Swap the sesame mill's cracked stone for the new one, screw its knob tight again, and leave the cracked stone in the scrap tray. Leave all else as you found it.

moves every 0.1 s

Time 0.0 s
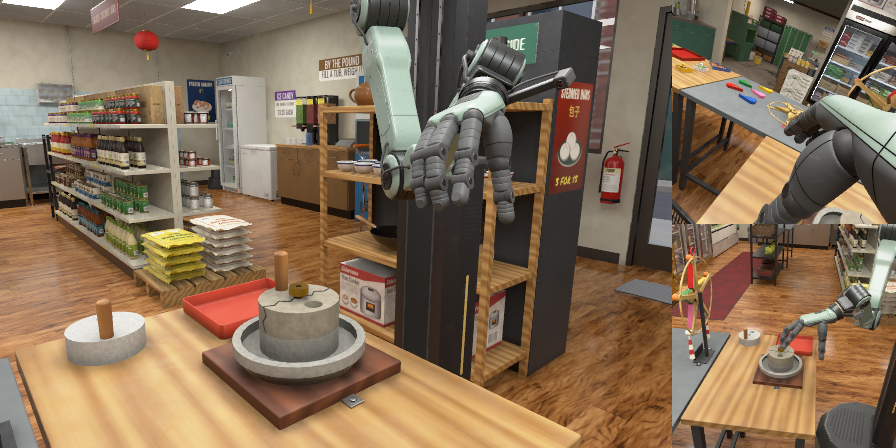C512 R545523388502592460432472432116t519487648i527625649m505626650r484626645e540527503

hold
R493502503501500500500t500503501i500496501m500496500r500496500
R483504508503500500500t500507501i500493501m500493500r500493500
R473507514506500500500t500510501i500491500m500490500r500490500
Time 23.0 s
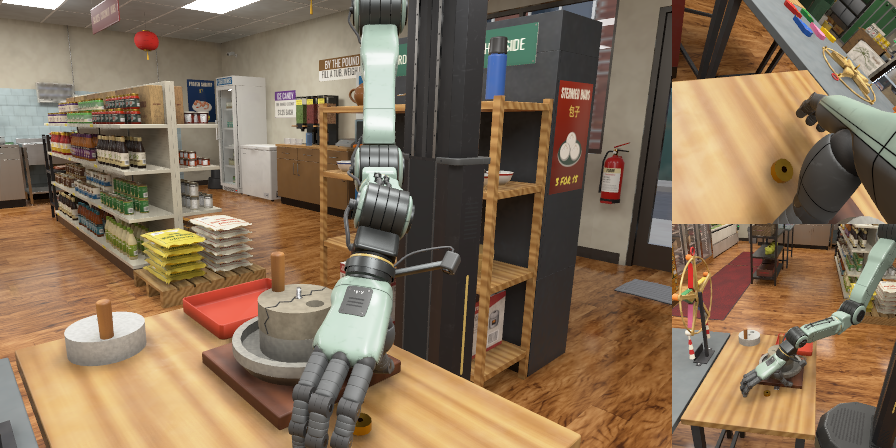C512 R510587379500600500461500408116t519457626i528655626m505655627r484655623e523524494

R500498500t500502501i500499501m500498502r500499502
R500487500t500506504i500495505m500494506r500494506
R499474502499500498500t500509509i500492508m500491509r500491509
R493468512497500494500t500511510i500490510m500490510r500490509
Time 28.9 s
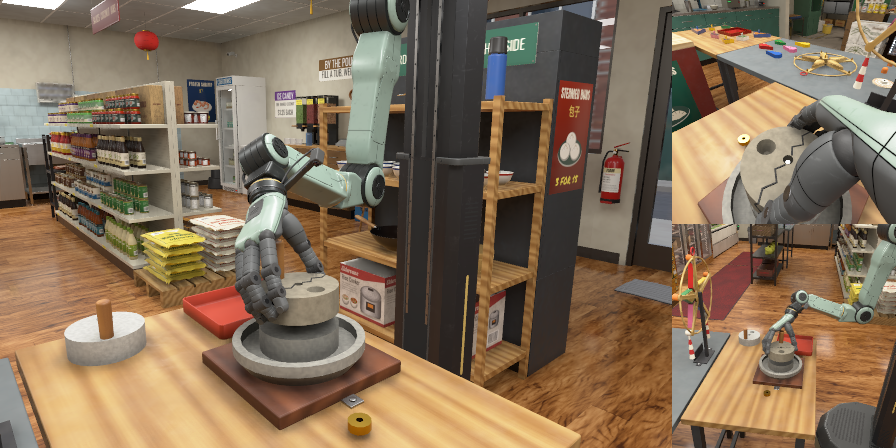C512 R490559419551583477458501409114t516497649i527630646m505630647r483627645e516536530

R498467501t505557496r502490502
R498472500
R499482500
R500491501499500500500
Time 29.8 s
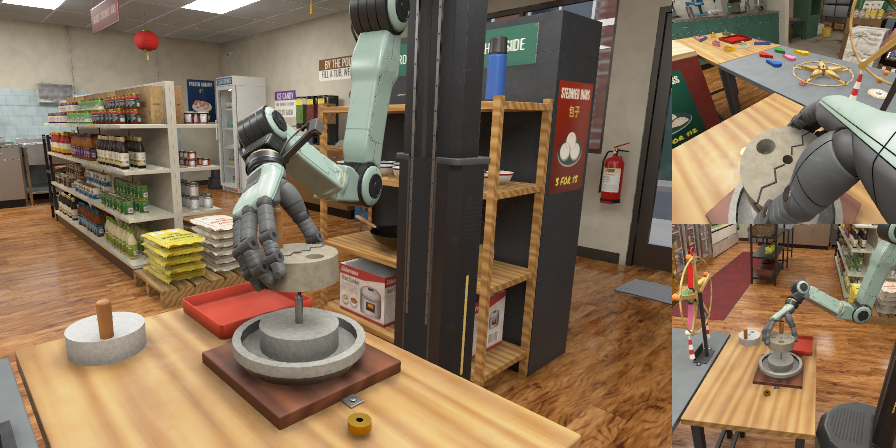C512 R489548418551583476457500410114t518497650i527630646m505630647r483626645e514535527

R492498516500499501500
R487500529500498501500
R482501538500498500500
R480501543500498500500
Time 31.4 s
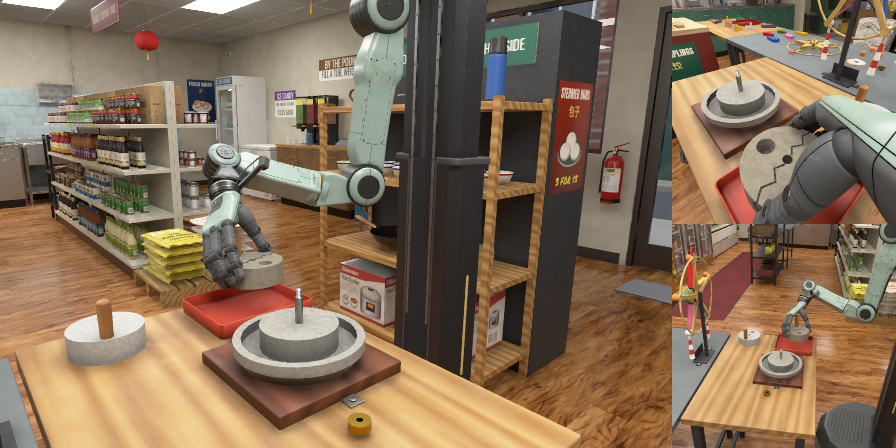C512 R462570475553583484469502405114t519497650i526630645m505630647r483626646e517537543

R500510501
hold
R499496501
hold
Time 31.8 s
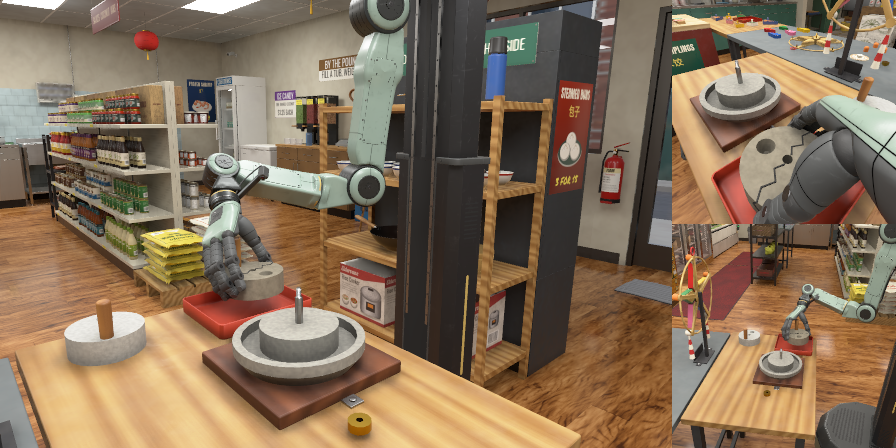C512 R462573475553584485470502405114t519497650i526630645m505630647r483626646e517537543

R500499500500500501500
R499505500500500502500
R499511501
R500514501
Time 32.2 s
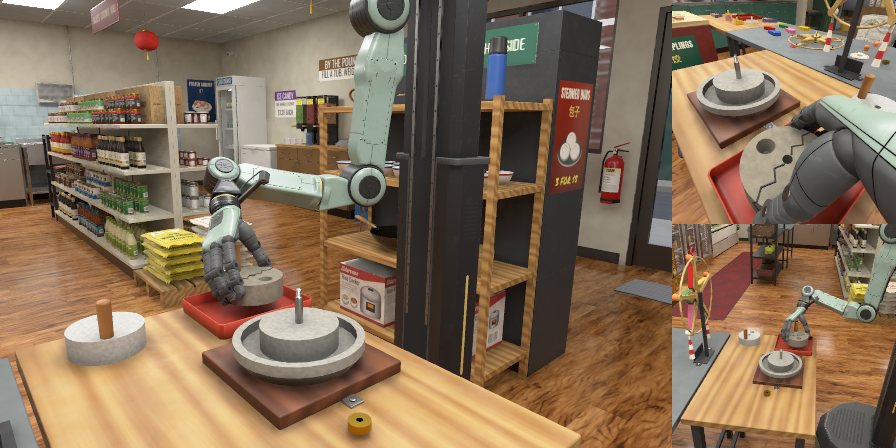C512 R462577475552584485470502405114t519497650i526630645m505630647r483626646e518537543

R500514501499500501500
R500513500
R499509500
R499503501t503556496m500479501r502490502
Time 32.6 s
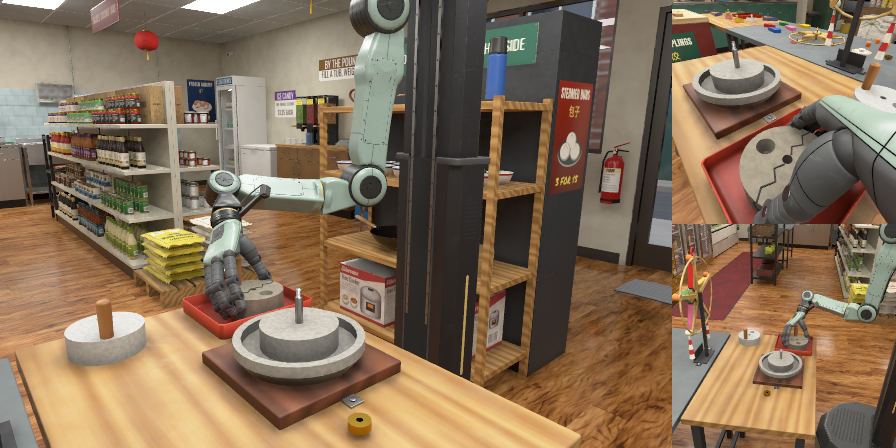C512 R462583474551584484470500405114t519497650i527630646m505630647r484626645e518537543

Rr501491502
Rr501488503
hold
Rt501500501i501504498m500515498r498515495
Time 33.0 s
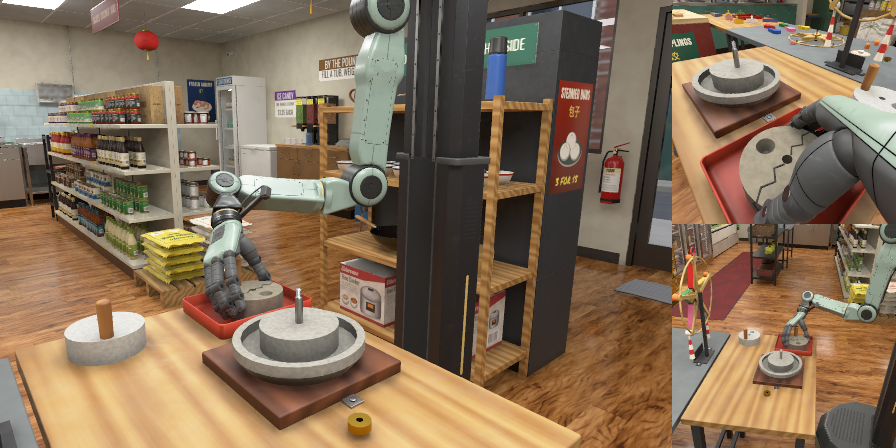C512 R462583475550585484470500405114t519497650i527630646m505630647r485626645e519537543

Rt501494499i503518491m500519495r496524490
Rt501493498i504519490m500523492r496524489
R501504499t501495498i503517490m500509497r499507496
Rt500500499i499500500m500497502r501494503
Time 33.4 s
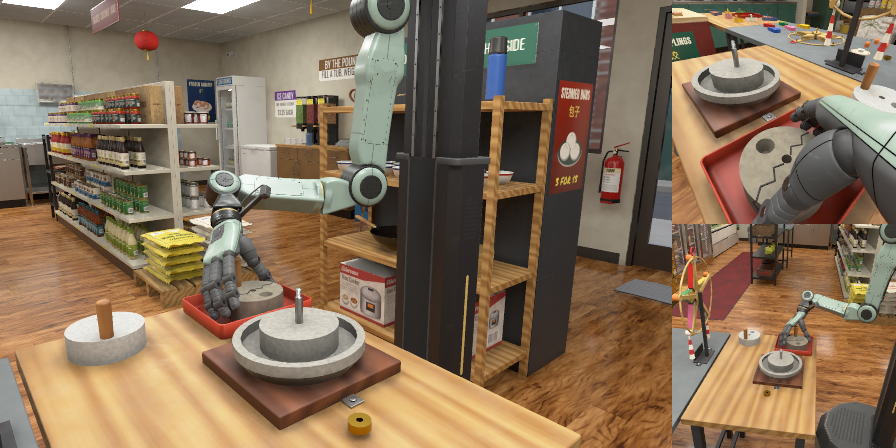C512 R462584475551585484470501405116t520490648i531650635m505652641r481650636e518537543

Rt499502500i498493504m500491504r502490505
Rt498501500i498491506m500493503
Ri499494504m500497502
Rt499501500i500495504m500499502
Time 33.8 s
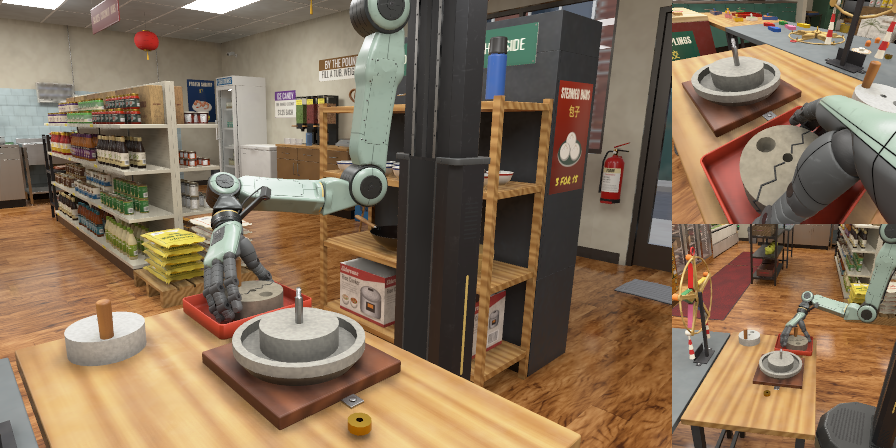C512 R462584475551585484470501405116t518491648i529642640m505643646r483640640e519537543

hold
Rt499500500i500498501
hold
hold
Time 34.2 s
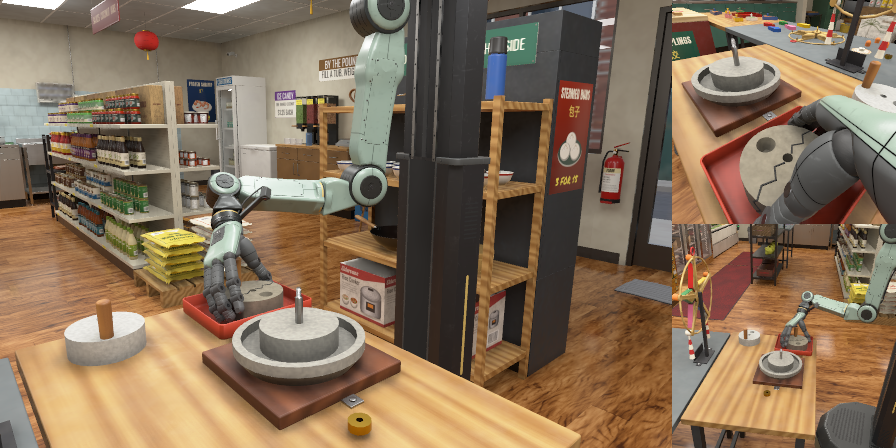C512 R462584475551585484470501405116t517492648i529639643m505643647r483640641e519537543

R500487500t502492497i499493502m500489499r501493501
R500473500t502485494i499496501m500494497r501496499
R500463500501501500500t502484492i499501497m500500494r501502496
R499459499501503500500t500488494i499505496m500505495
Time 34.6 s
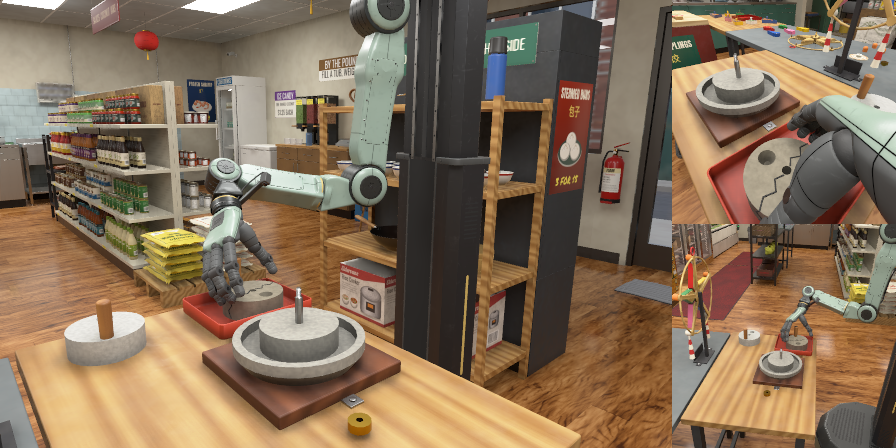C512 R462574475551585484469501405116t519479643i528635643m505636644r484636639e518537543

R491460493500506500500r500504497
R482466486500510500500t500498498i500502499
R470480478500512500500
R462493472500512500500
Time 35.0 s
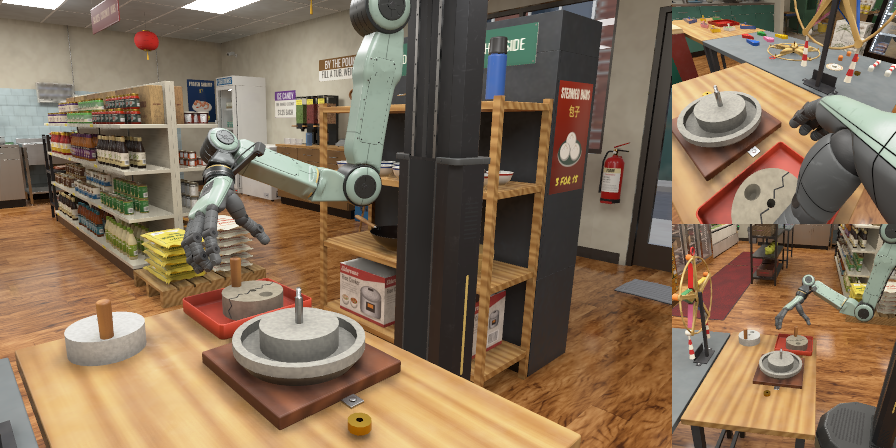C512 R454560469547585478456501410116t519473639i527639640m505639641r484640637e513537541

R459500470500513501500
R459501470500514502500
R459500470500513502500
R459500470500513502500
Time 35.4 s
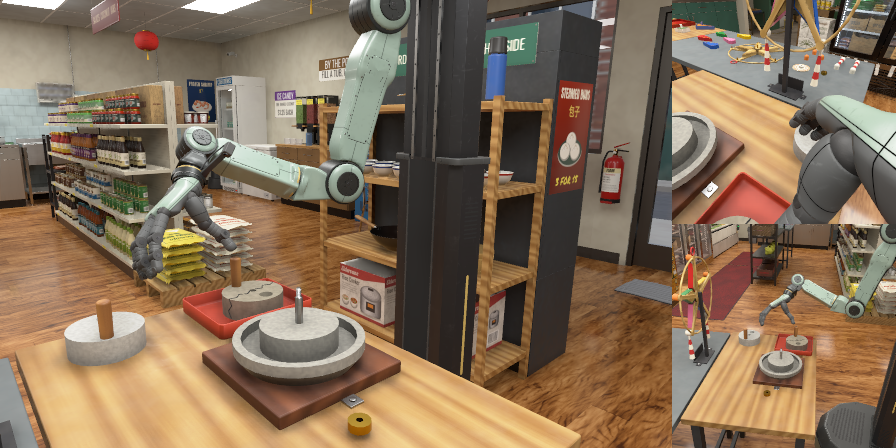C512 R436560455542586470440502420116t520474639i527639640m505639641r484640636e502534534

R459500469501514502500
R459501469501514502500
R460501470500513502500
R462501472500513502500
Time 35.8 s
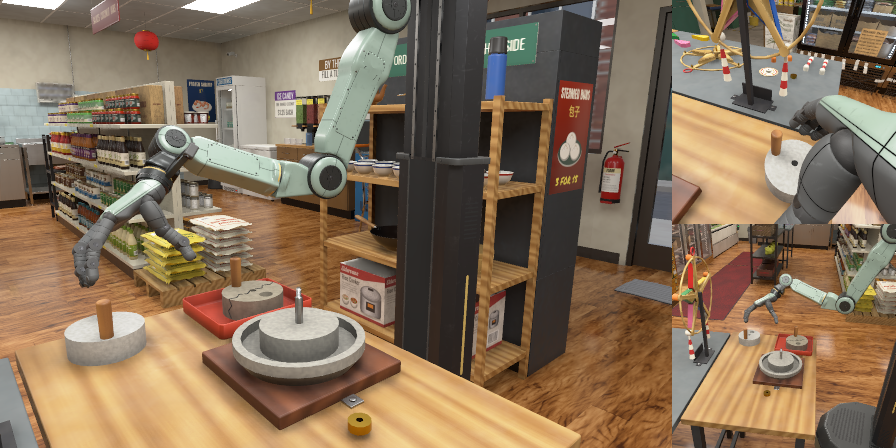C512 R418560441534587464425502433116t520473639i527639640m505639641r484640636e492529526

R471504478500511502500
R480507486500508502500
R490506493
R497503498500502501500
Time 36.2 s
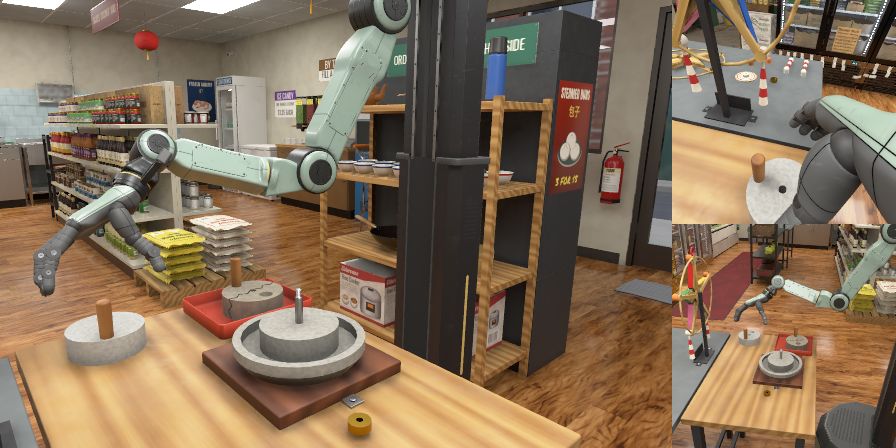C512 R409562434529587461418501442116t520473639i527639640m505639641r484640636e487526521

R500501501500501501500
hold
hold
hold
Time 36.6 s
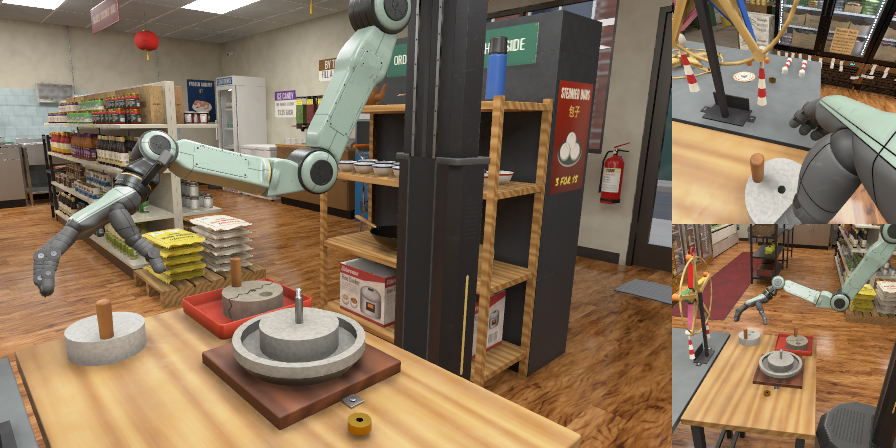C512 R408562434528587460418500443116t520473639i527639640m505639641r484640636e487527522

R500510500
R500521500
R500530500
R500533500
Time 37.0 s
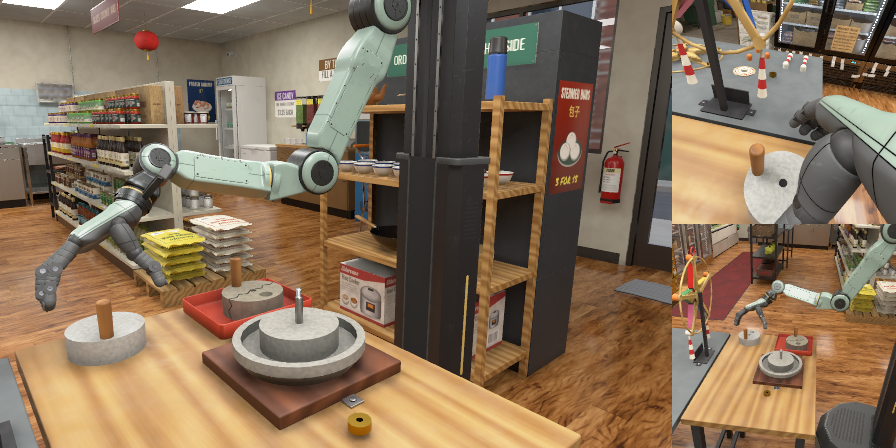C512 R408570434528587460418500443116t520473639i527639640m505639641r484640636e488527522

R500531500
R500526500
R500522500
R500519500
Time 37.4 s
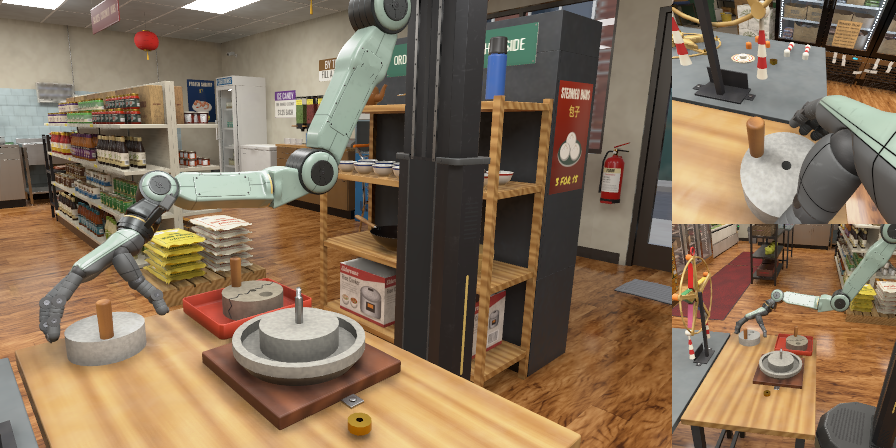C512 R408582434528587460418500443116t520473639i527639640m505639641r484640636e488527522

R500511500
hold
hold
Rt500501501i500499501m500499501r500499501
Rt500504503i500496503m500495503r500496503
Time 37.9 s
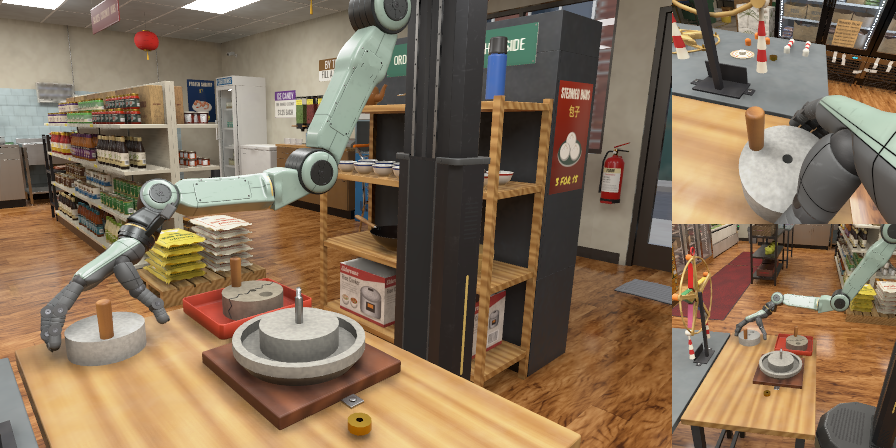C512 R408585434528587460418500443116t519474639i527639641m505639641r484640637e487527522

Rt500504503i500495503m500495503r500495503
Ri500495503m500495503r500495503
Rt500502501i500495503m500496503r500496503
Rt500502501i500496503m500496503r500496503
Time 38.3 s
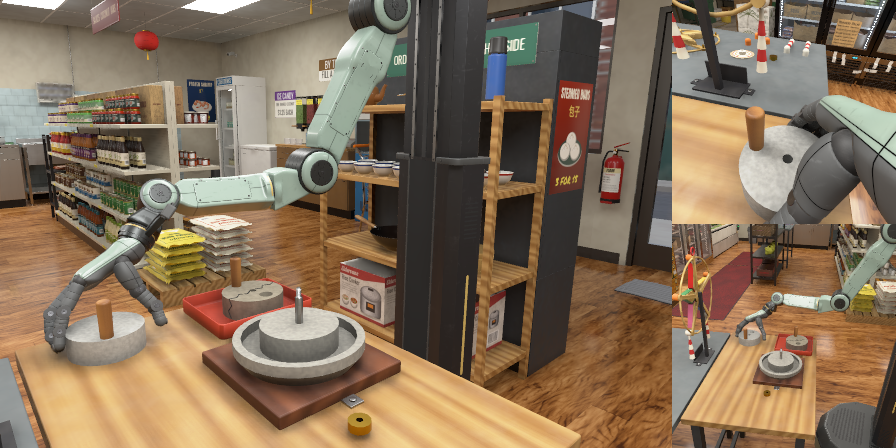C512 R408585434528587460418500443116t519478642i527633644m505633645r484634641e487527522

Rt500502501i500501500m500495503r500496503
Rt500503502i500501499m500501499r500495503
Rt500503502r500495503
Rt500504503r500494502
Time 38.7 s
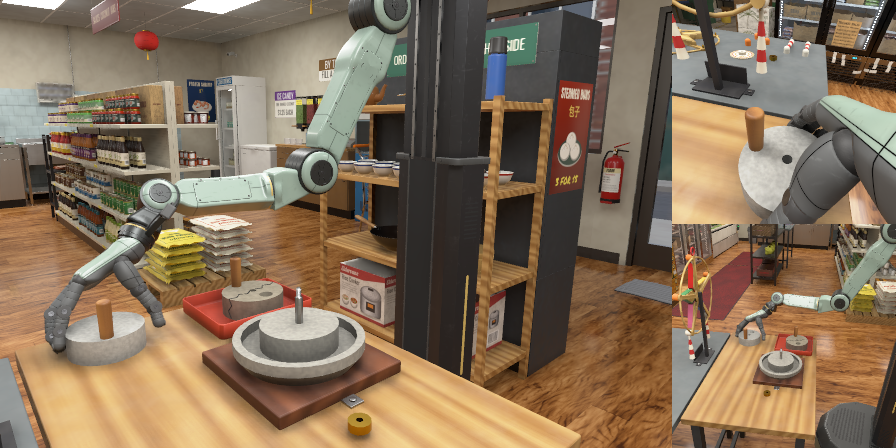C512 R408585433528587460418500443116t519481644i527634644m505633646r484630644e488527522

R501501500t500504503r500493501
Rt500505502
Rt500507502
Rt500507502r499498501
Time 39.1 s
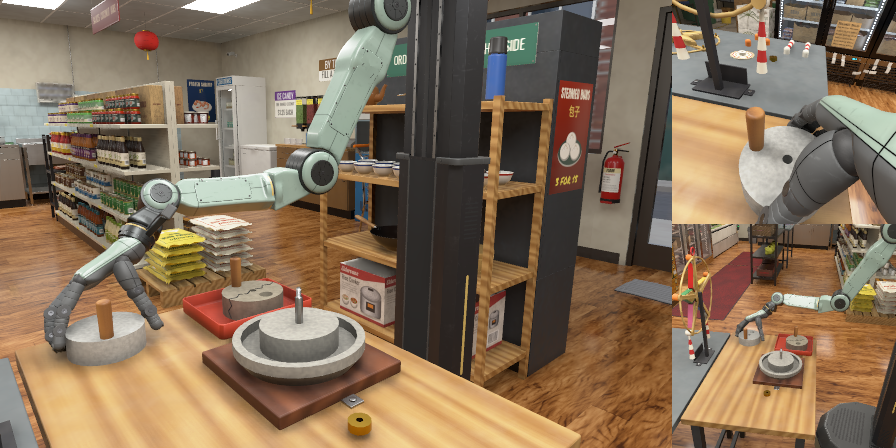C512 R408585433527588460418500443116t519487647i527634644m505634645r485625645e488527522

hold
Rt501500500
Rt500499500
Rt500499500r499498500
hold
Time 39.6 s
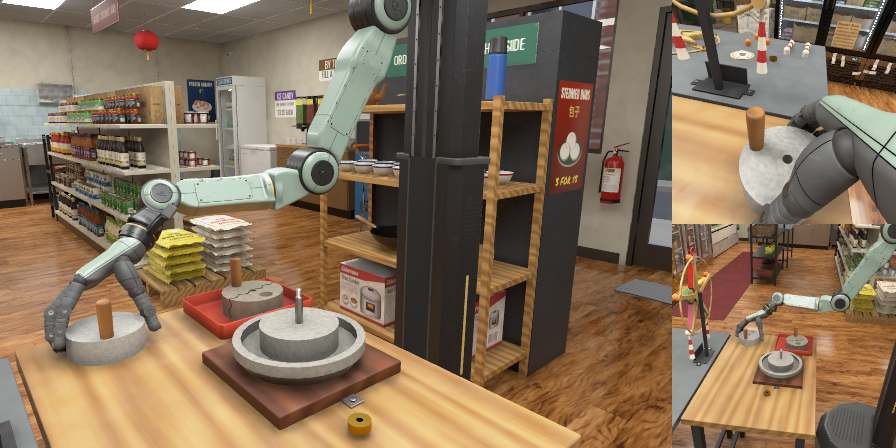C512 R408585433527588460418500443116t519490648i527634644m505634645r485626644e488527522

Rt500502500
Rt500520504i500489504m500494502r499503500
Rt501544503i499476506m500486502
Rt503562496i499465506m500480502r499502500
Rr500491502
Rm500480502
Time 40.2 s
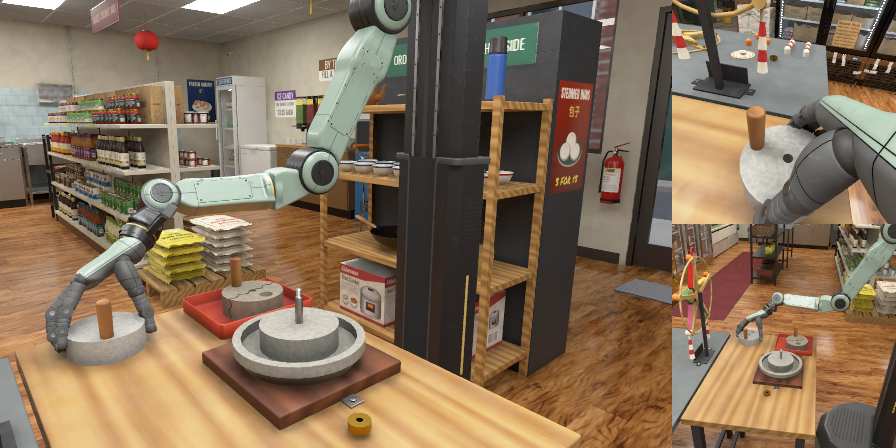C512 R409585434528588460418500443114t519498650i528631645m505632646r484627645e488527522

Rt503557496r500491502
Rr499500500
R499500499
R499497499
R499492499r500490502
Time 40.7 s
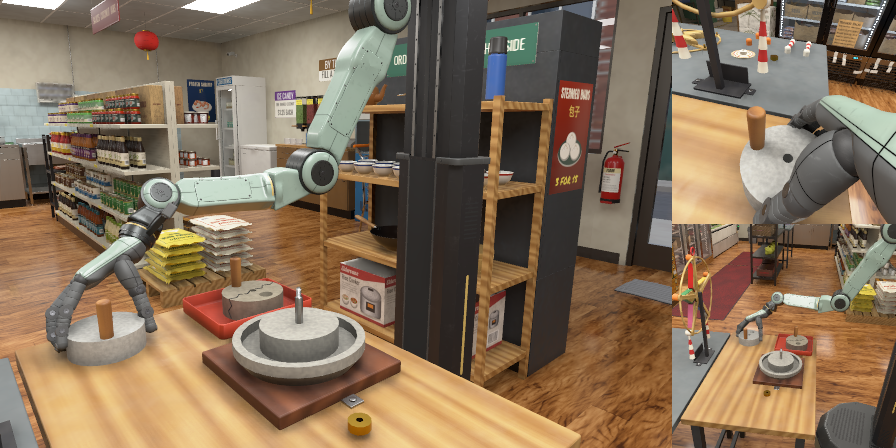C512 R409585434528588461418500443115t519499650i527631645m505633646r484627645e488527522

R499485499
R499479499m501479502r501500500
R499482500
R499487502
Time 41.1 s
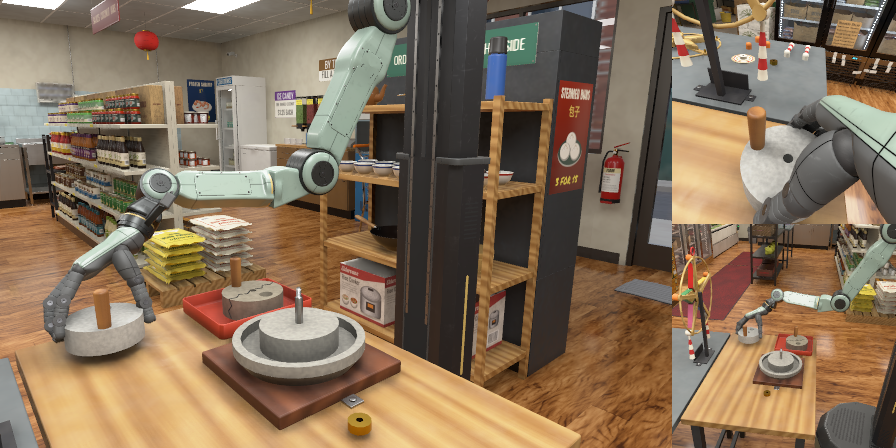C512 R409580433528588461418501443115t519499650i527631645m504633646r484627645e488527522

Rr501489502
hold
R500494501r501500500
R500483501
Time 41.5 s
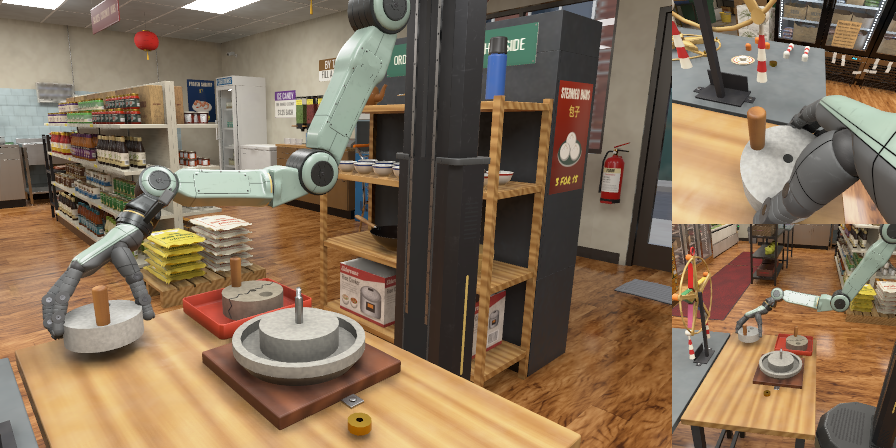C512 R408578433528587461418501443115t519499650i527631645m504633646r484627645e488527522

R500470501
R500458501499499501500r501489502
R502452501
R507450500500498501500t503557496r500499500
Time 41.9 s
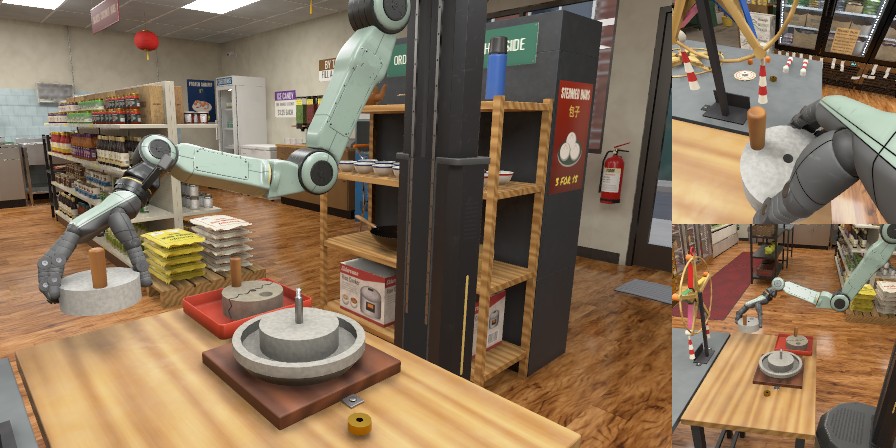C512 R409561433528587460418500442115t519498650i527631645m504633646r484626645e488527522

R516454498
R529465495500498500500
R540477492r501490502
R546487491500497500500
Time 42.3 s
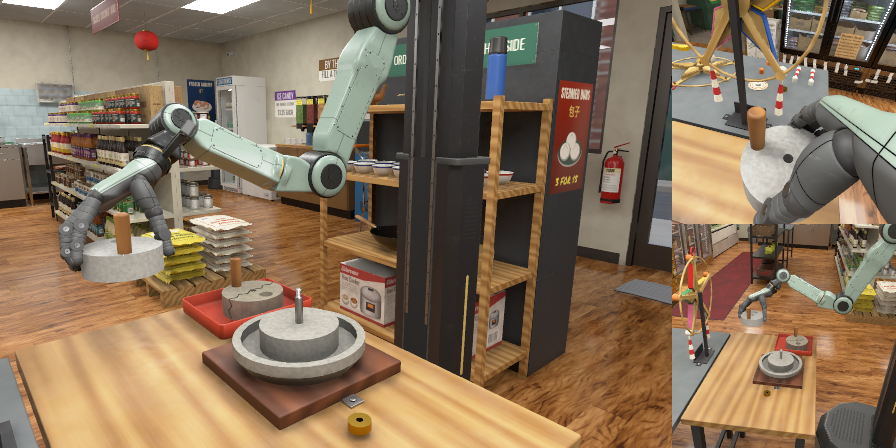C512 R423549431528588461420500441115t519498650i527631645m504633646r484626644e492529522

R548493491r500499501
R548497492499498499500
R547497492499497499500
R547497492t503556496r501490502
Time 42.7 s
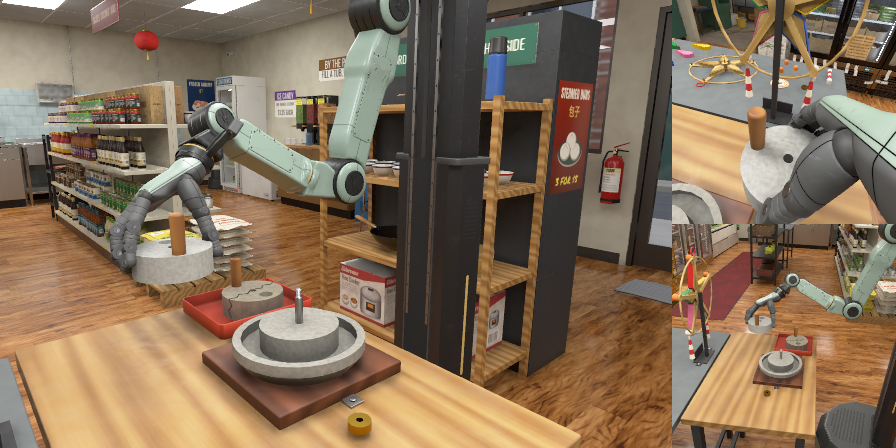C512 R444549427530588462422500438115t519499650i527631645m504633646r484627645e504533525

R547496492500498500500r501491502
R547496491500498500500r500499500
R546496491499497500500
R546497492
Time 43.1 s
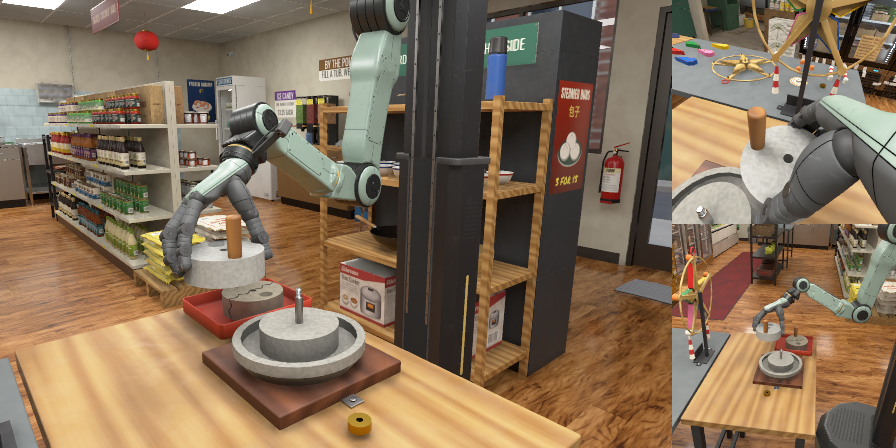C512 R464549423531588463424500436115t518499650i527631645m504633646r484627645e513536529

R546496493500498500500i499465506r501489503
R547496492500498500500
R545496492500498500500t504556496r500499500
R538497494499498500500
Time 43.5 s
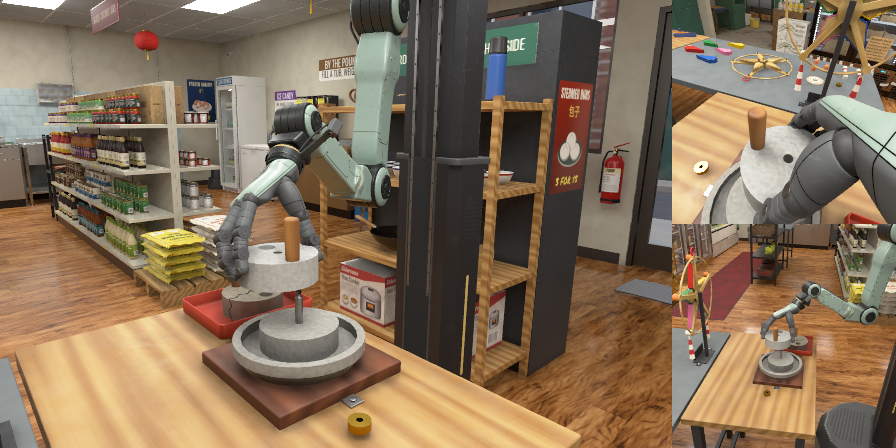C512 R485549419532588464425500434115t519498650i527631645m504633646r484627645e520537533

R528498496499498500500
R514498498r501489502
R503497500
Rr501499501
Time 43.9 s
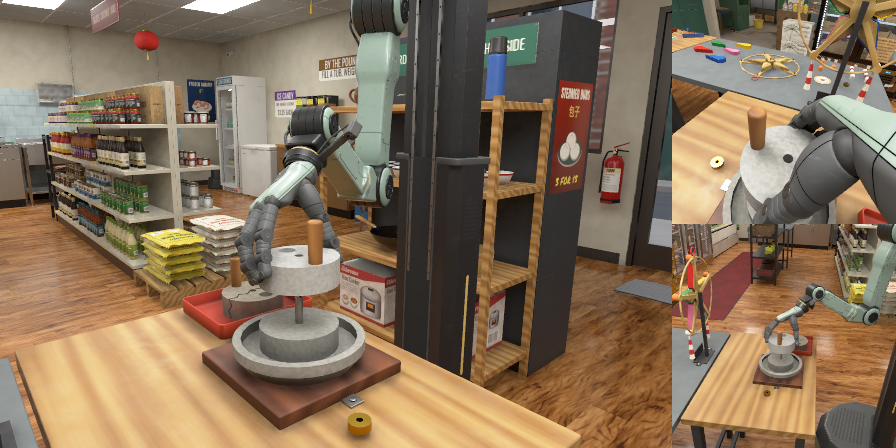C512 R490550418532588464426500433115t519498650i527631645m504633646r484626645e522537534

R499496502
hold
Rm502478502r501495501
hold
R500495502
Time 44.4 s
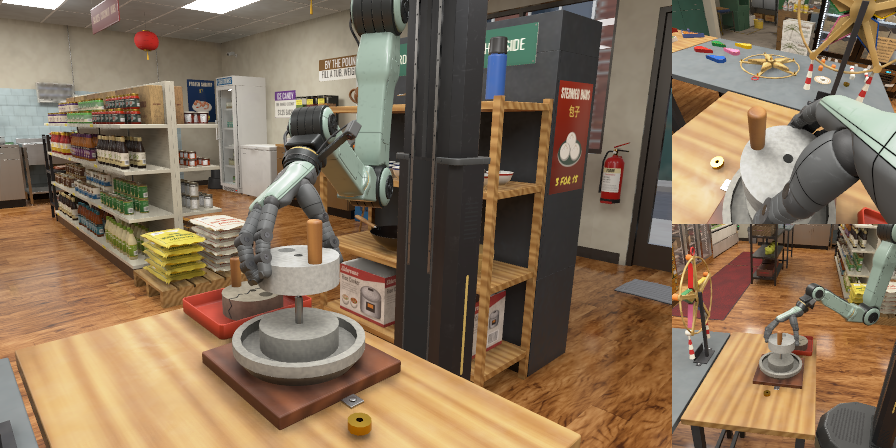C512 R490549418533588464426500433115t519498650i527631645m505633646r484626645e522537534

Rt503556496r500499500
hold
Rr500493502
Rr501491502
R500499501r500499500
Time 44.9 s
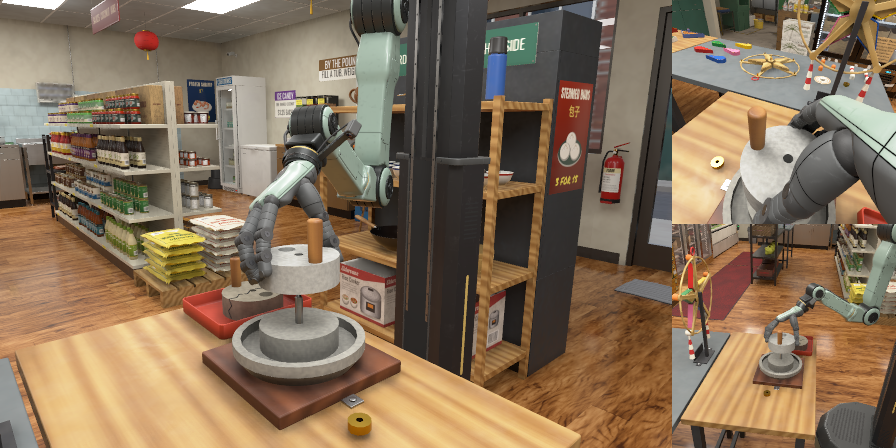C512 R490549418533588464426500433115t519498650i527631645m505633646r484626645e522537534

R500503501
R500506501500500501500
R500506501r501489502
R500508501
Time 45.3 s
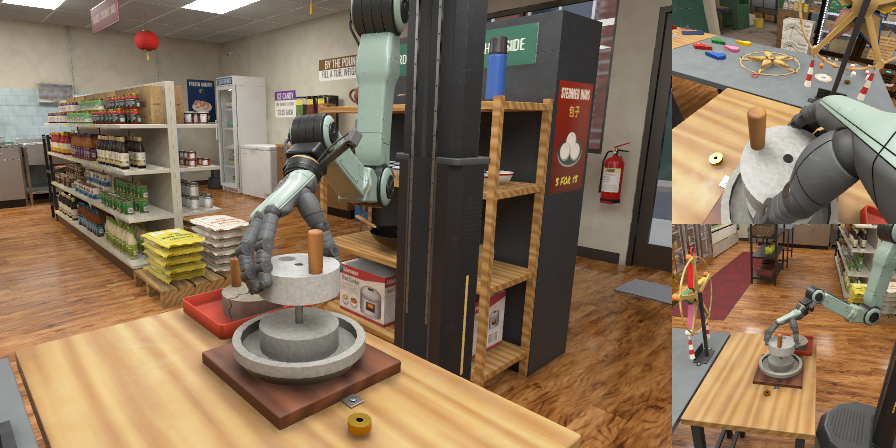C512 R490554418532588465426500433115t519498650i527631645m505633646r484626645e523537536

R500511501r501499501
R500514502
R500516502
R500517502r500495501
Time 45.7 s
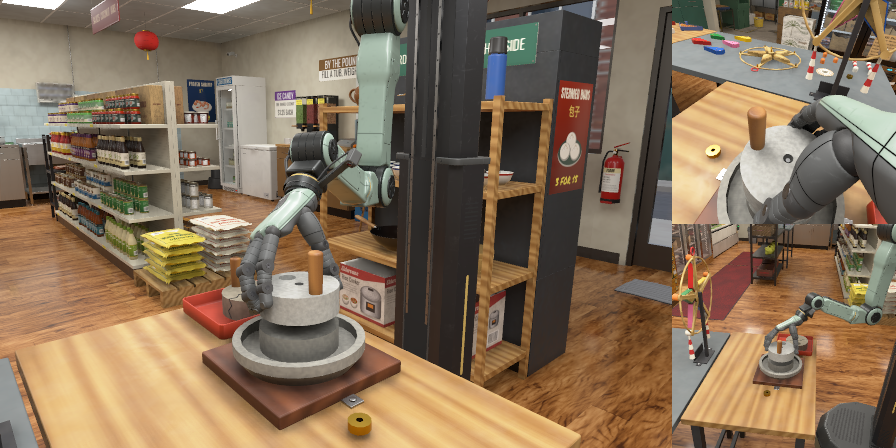C512 R490562418532588465426500433115t518498650i527631645m505633646r484627645e524537538

R500515501r500497500
R500509501
hold
R500498502
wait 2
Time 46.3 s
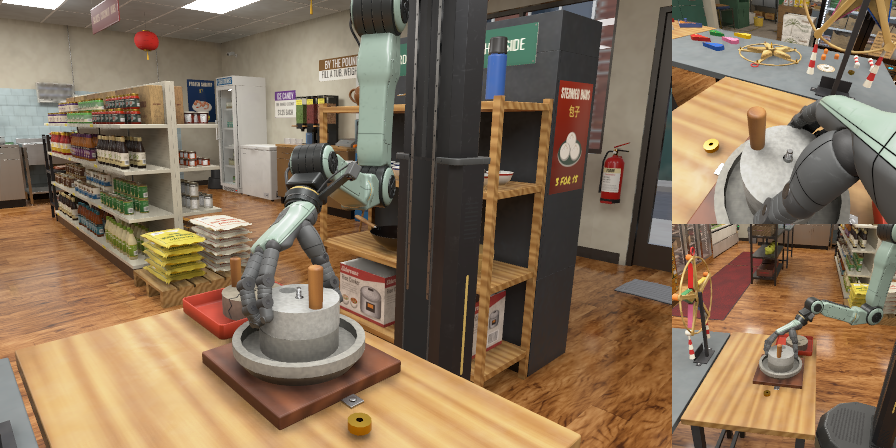C512 R490566418532588465426500433115t519498650i527631645m505633646r484627645e524538539

Rt503490498i502512494m500519495r498520492
Rt504471490i504517491m500523491r496524490
Rt506464485i505518490m501524490r497523489
R500504500501500500500t502475489i503517490m500511496r499509496
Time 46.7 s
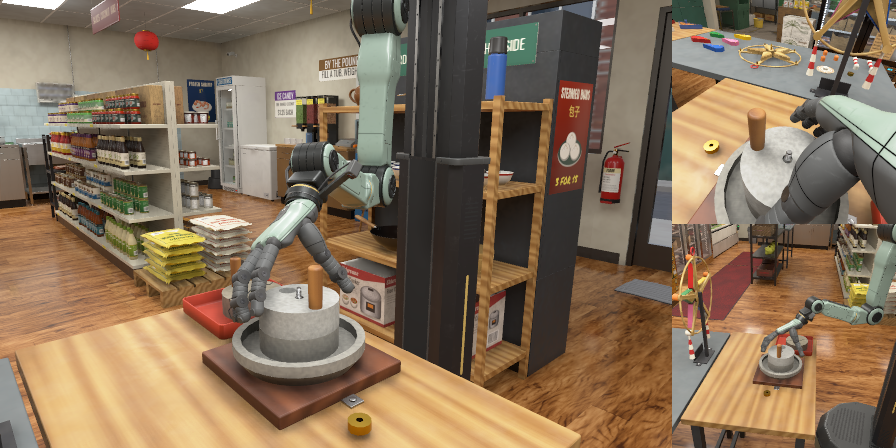C512 R490565419532588464426499433116t524468640i531649635m505657637r480652634e524538539

Rt498499500i500504499m500500504r501500501
Rt496510505i498497503m500496506r501496503
Rt497511505m500496505
Ri499496503
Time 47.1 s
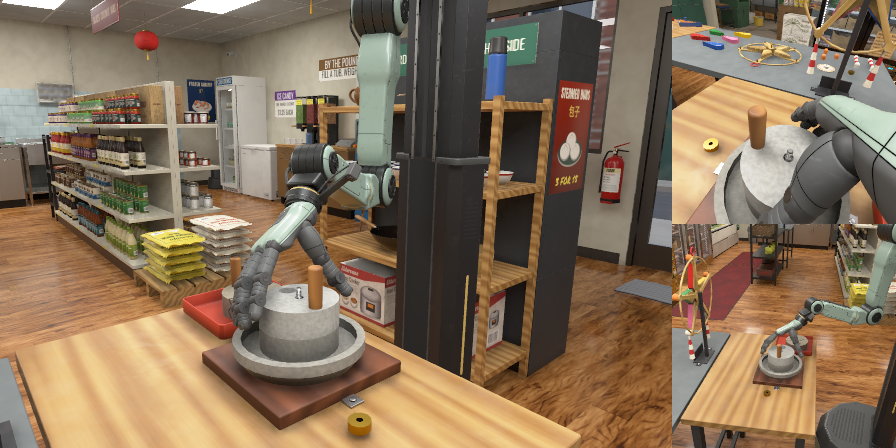C512 R490566418532588465426500433116t520476643i530649637m505654643r481649636e524538539

Rm500498501
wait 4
R500500500
hold
R500500499
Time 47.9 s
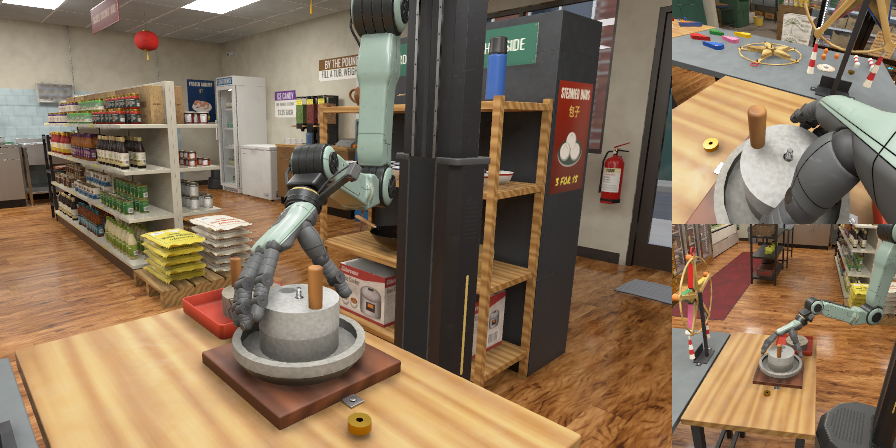C512 R490566418532588465426500433116t520478644i530648638m505652644r481649636e524538539

hold
hold
R500486500t500509504i497480510m500472506r503479508
R501475498500499500500t500512504i497476511m500468506r503476509
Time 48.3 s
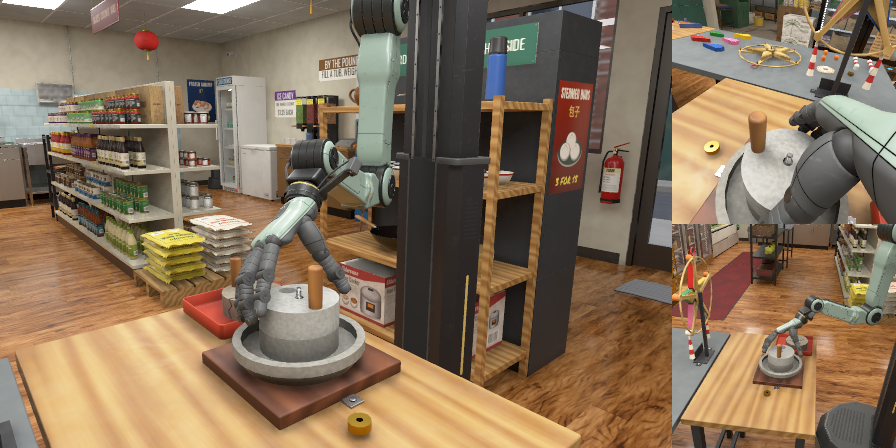C512 R490562418532588465426500433116t520482646i528637644m505636648r483637642e524538538

R506477487503497503500t500514504i498478509m500472504r502478506
R513488474506494507500t500512502i500486503m500495501r500487502
R519503464508491510500i500491501m500502500r500498501
R522516458509490512500t500501500i500492500
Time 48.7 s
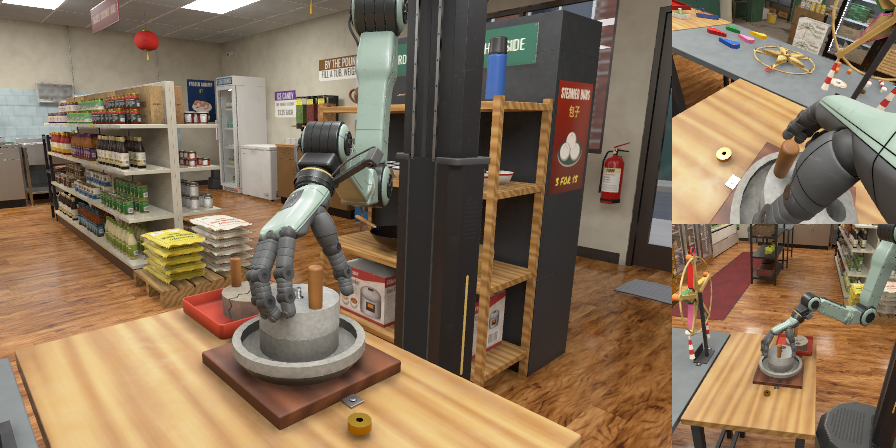C512 R496560406524594476433498426106t520497649i527616650m505626649r484622646e521536526

R523521456509489512500i500492500
R522521456510489512500i500491500
R522521457509490512500t500502500i500490500
R522520458508490512500t500506500i500489500
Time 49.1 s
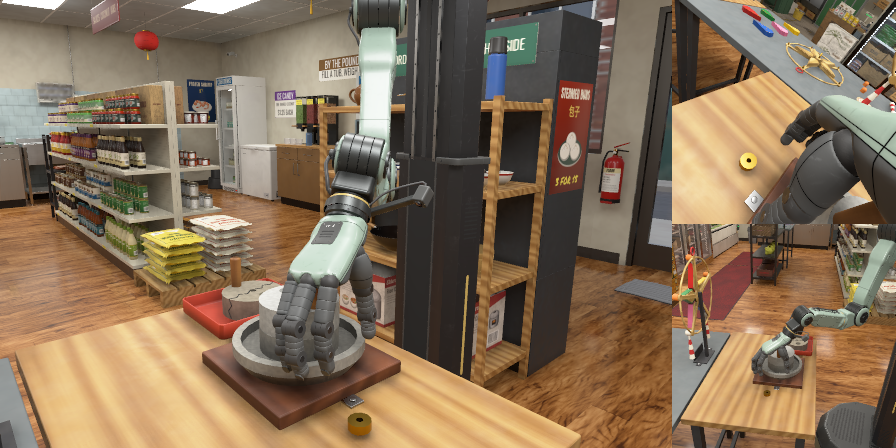C512 R505570388509599493446499416101t520496649i527604650m505628649r484624646e522530507

R518518465507491510500t500509500i500489500
R513513474505494507500t500510500i500489500
R507507486502497504500t500510500i500490500
Rt500511500i500495500
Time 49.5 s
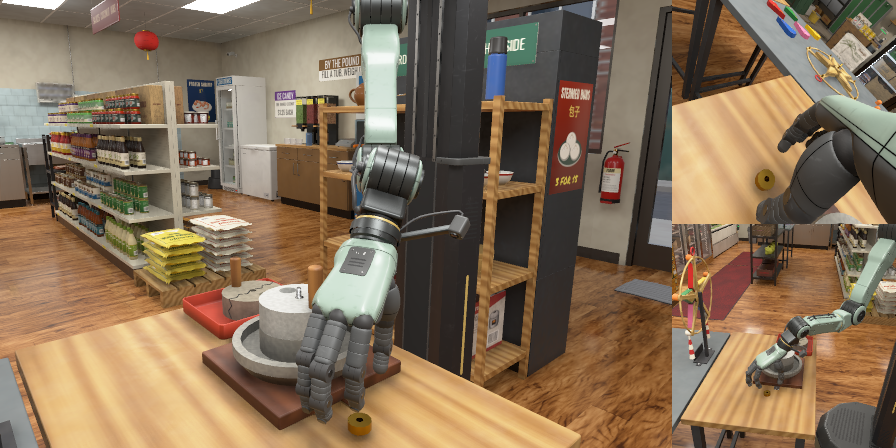C512 R510575379500600501453500412082t520509649i527590650m505628649r484624646e524523493

Rt500511500i500496500
Rt500510500
R500500500500500500500t500509500
Rt500497500m500499500r500501500
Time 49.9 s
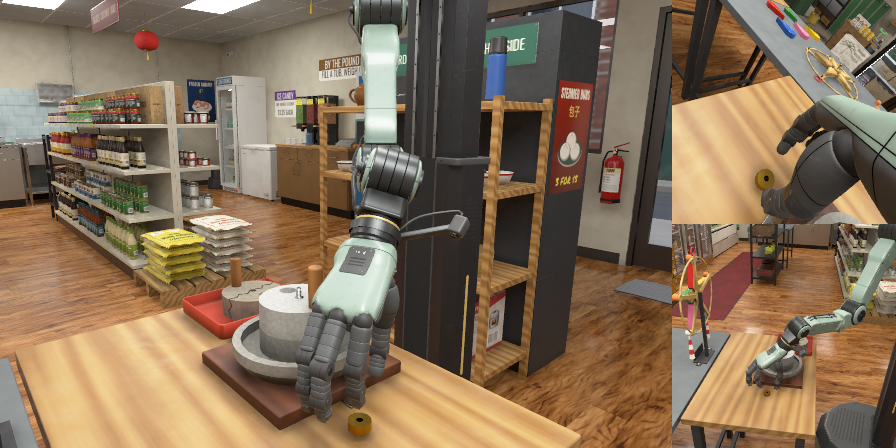C512 R510574379500600500453500412068t520521649i527588650m505628649r484624646e524523494

Rt500511498i500491498m500493501r500498500
Rt500497500i501500500m500498501r500499500
Rt499500500i500502500m500497500r500496500
Rt500499501i500505501m500495500r500493500
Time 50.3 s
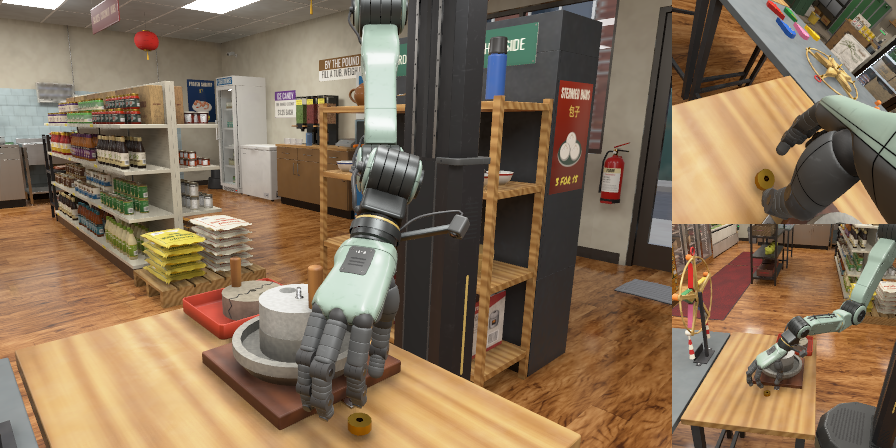C512 R510574379500600500453500412066t519520649i527587650m505623650r484621646e524523494

Rt500501500m500491500r500490500
Rm500490500r500489500
Rt500501500m500490500r500490500
Rm500490500r500490500
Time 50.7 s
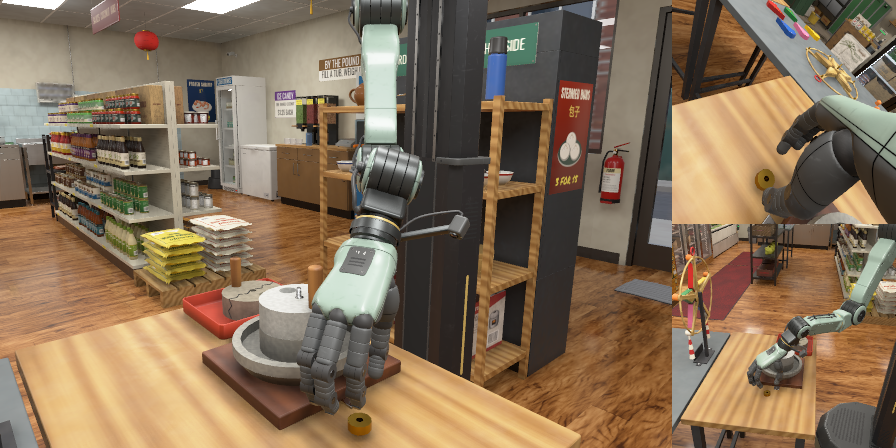C512 R510575379500600500453500412058t520522649i527588650m505610650r484608646e524523494

Rm500489500r500490500
Rt500501500m500489500r500489500
Rt500502500m500489500r500489500
R500501500m500489500r500489500
